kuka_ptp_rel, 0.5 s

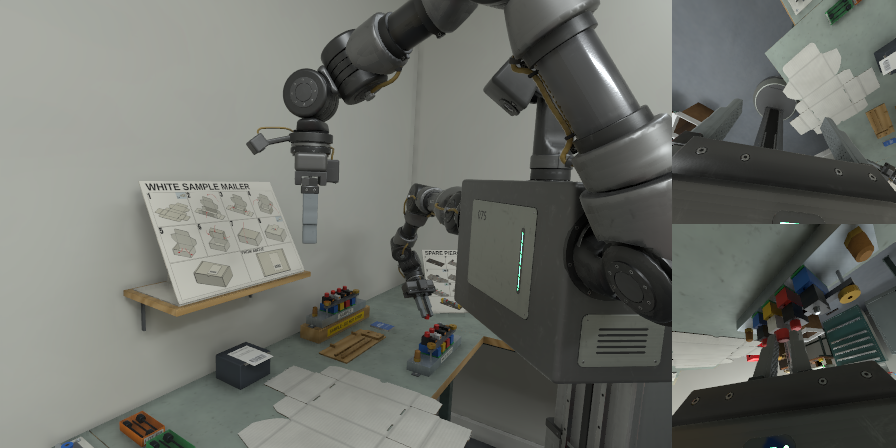R joints 12 97 -91 69 -43 64 -42, 24 -669 132, -17 64 -75, -97 -23 2, 17. L joints 154 -6 -135 96 -27 58 -160, 457 9 517, 0 0 -100, 0 -100 0, 110. Torso joints 836. Camera 467 640 605, -8 -99 -12, -100 8 3

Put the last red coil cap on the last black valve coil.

R: PTP_REL {A1 -7.52, A2 -3.43, A3 -0.60, A4 -5.23, A5 0.92, A6 3.32, A7 -9.80}
R: GRIP(8.7)
L: PTP_REL {A1 0.00, A2 0.10, A3 -0.04, A4 0.10, A5 0.02, A6 -0.06, A7 -0.04}
